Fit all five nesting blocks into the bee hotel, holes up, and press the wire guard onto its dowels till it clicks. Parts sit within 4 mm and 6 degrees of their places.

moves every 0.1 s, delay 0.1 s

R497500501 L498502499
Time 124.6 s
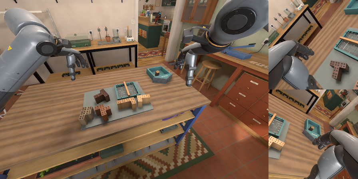C540 R543545329500600501505499600096t517487622i529606624m506607625r482607621e609535268 L428554353500600500496500400096t517513622i529394623m506393625r482393621e374563273 E503540

L498502500 B500500497
B500500491
B500500480
R499501501 B500500469
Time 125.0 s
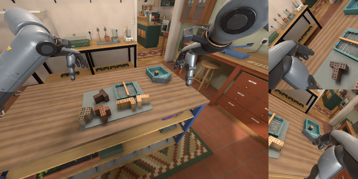C540 R543545329501600501505499600096t517487622i529606624m506607625r482607621e609535268 L428554353500600500496500400096t517513622i529394623m506393625r482393621e374562272 E503540

L500502500 B500500459
R500501500 B500500452
L500501500 B500500445
B500500438
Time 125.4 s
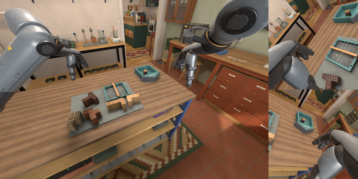C540 R543545329500600501505499600096t517487622i529606624m506607625r482607621e608535270 L428554353500600500496500400096t517513622i529394623m506393625r482393621e373562271 E503540

L499502500 B500500432
R499501501 B500500426
B500500422
L499502500 B500500419
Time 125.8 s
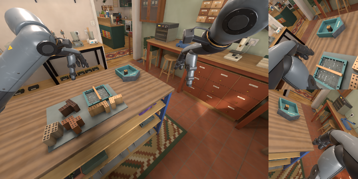C540 R544546329500600501505499600096t517487622i529606623m506607625r482607621e608535271 L428554353500600500496500400096t517513622i529394623m506393625r482393621e373562270 E503540

B500500418
B500500417
B500500418
B500500419
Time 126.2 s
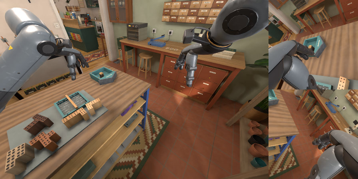C540 R544546329500600501505499600096t517487622i529606624m506607625r482607621e609535267 L428554353500600500496500400096t517513622i529394623m506393625r482393621e374562273 E503540

R498500501 B500500423
B500500426
B501500429
B501500436
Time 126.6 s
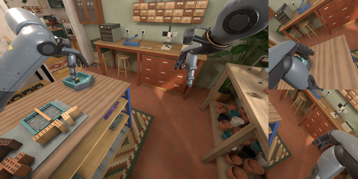C540 R544545329500600501505499600096t517487622i529606624m506607625r482607621e608535270 L428554353500600500496500400096t517513622i529394623m506393625r482393621e372562270 E503540

R497501502 B501500445
L497502500 B500500454
B500500463
R496500501 B500500473
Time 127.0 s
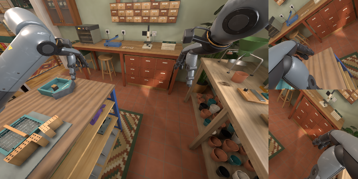C540 R543546329500600501505499600096t517487622i529606624m506607625r482607621e608535269 L428554353500600500496500400096t517513622i529394623m506393625r482393621e373562271 E503540

R497500501 L498502499 B500500484
L499501499
R502501501 B504500501
B513500503
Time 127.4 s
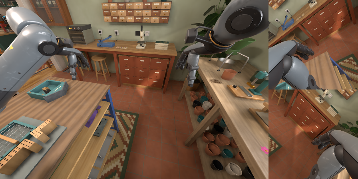C540 R545545329500600501505499600096t517487622i529606624m506607625r482607621e613535265 L430554352500600500496500400096t517513622i529394623m506393625r482393621e377562274 E503540

L501502502 B524500502
B534500502
B543500501
B551500500
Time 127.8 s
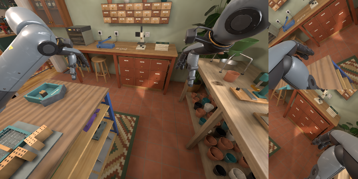C540 R544545329500600502505498600096t517487622i529606624m506607625r482607621e610535264 L429553353500600501496501400096t517513622i529394623m506393625r482393621e374562272 E503540

B557500498
B562500498
B566499498
B568499498
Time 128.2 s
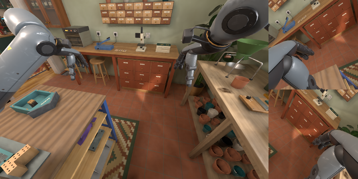C540 R543545329501600502505498600096t517487622i529606624m506607625r482607621e609535265 L428554353500600501496501400096t517513622i529394623m506393625r482393621e374562270 E503540

B569499499
B567500501
B564500501
B559500500
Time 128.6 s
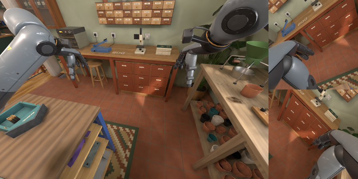C540 R543545329500600501505499600096t517487622i529606624m506607625r482607621e609535267 L428554352500600500496500400096t517513622i529394623m506393625r482393621e373562273 E503540

B553500499
B546500499
B537500499
B528500499
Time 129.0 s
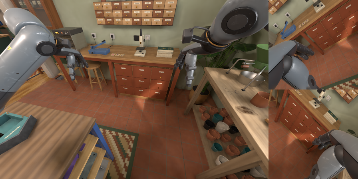C540 R543546329500600501505499600096t517487622i529606623m506607625r482607621e609535265 L428554352500600500496500400096t517513622i529394623m506393625r482393621e374562270 E503540

B517500500
B508500500
R497499498 B501500502
B499500506
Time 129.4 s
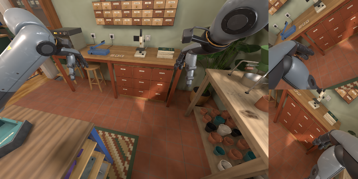C540 R543546329500600501505499600096t517487622i529606623m506607625r482607621e609535267 L428554352500600500496500400096t517513622i529394623m506393625r482393621e374562272 E503540

B499500511
B500500517
B500500522
L497503500 B500500527
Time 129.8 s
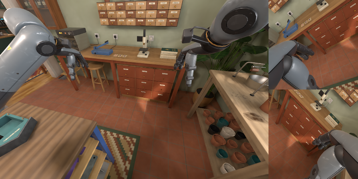C540 R543545329500600501505499600096t517487622i529606623m506607625r482607621e609535267 L428554353500600500496500400096t517513622i529394623m506393625r482393621e374562274 E503540

B500500531
R496500500 B500500536
B500500541
L497502500 B500500545
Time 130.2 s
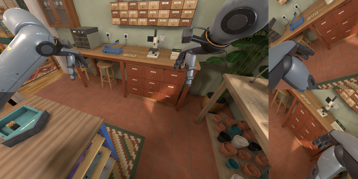C540 R543545329500600501505499600096t517487622i529606623m506607625r482607621e610535266 L428554352500600500496500400096t517513622i529394623m506393625r482393621e375563275 E503540

B500500549
B500500554
B500500558
B500500561
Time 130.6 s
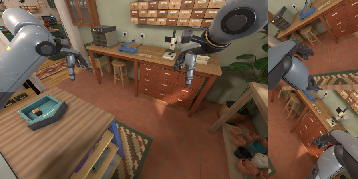C540 R543545329500600501505499600096t517487622i529606623m506607625r482607621e610535265 L428554352500600500496500400096t517513622i529394623m506393625r482393621e375562275 E503540

R497501502 L497502500 B500500564
B500500568
B500500571
R497500501 B500500574
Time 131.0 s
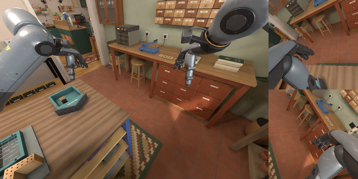C540 R543545329500600501505499600096t517487622i529606623m506607625r482607621e609535268 L427554352500600500496500400096t517513622i529394623m506393625r482393621e374562273 E503540

B500500577
B500500579
B500500581
B500500583
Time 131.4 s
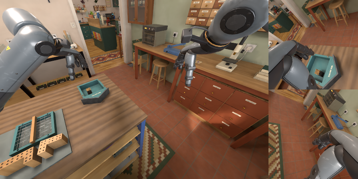C540 R543545329500600501505499600096t517487622i529606623m506607625r482607621e609535268 L427554352500600500496500400096t517513622i529394623m506393625r482393621e374563273 E503540

B500500585
L497502499 B501500585
B501500587
B502500593
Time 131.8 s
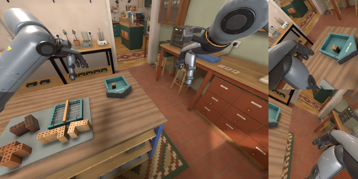C540 R544545330501600502505498600096t517487622i529606623m506607625r482607621e615536267 L429554353501600501496501400096t517513622i529394623m506393625r482393621e380563280 E503540

R513508511499500501500 B500500592
B500500589
B500500587
B499500588
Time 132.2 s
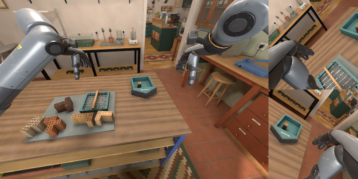C540 R548547332500600501505499600096t517487622i529606623m506607625r482607621e616537264 L432555355500600500495500400096t517513622i529394623m506393625r482393621e381562283 E503540

B499500590
B499500589
B500500585
B500500583
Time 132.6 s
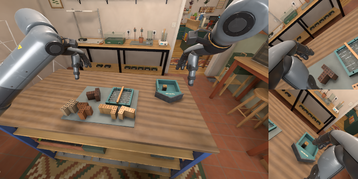C540 R548546332501600501505499600096t517487622i529606623m506607625r482607621e618537265 L432555355501600500496500400096t517513622i529394623m506393625r482393621e384562284 E503540

B500500582
B500500580
B500500578
B500500576
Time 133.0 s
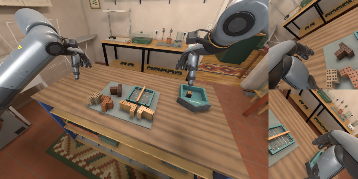C540 R548546332501600501505499600096t517487622i529606623m506607625r482607621e618537265 L432555355500600500496500400096t517513622i529394623m506393625r482393621e383562283 E503540

B500500572
L502500502 B500499569
B501499566
B502499568
